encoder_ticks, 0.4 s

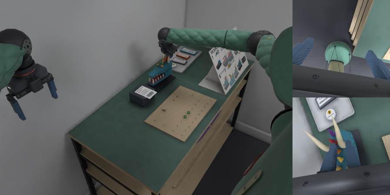R joints 68 65 -75 72 53 -77 -66, 852 -799 202, 14 -47 -87, -96 15 -24, 19. L joints 101 38 -88 100 100 -97 63, 782 116 499, 0 0 -100, 0 -100 0, 110. Torso joints 769. Base. Camera 153 374 1007, 46 -61 -65, -81 -58 -4
2820,2785,1191,2865,2652,1167,1300,19,3195,2476,1051,3185,3182,944,2766,110,769,0,0,2048

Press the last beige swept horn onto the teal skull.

2834,2791,1189,2878,2656,1152,1301,59,3196,2476,1051,3185,3182,943,2766,110,768,0,0,2048
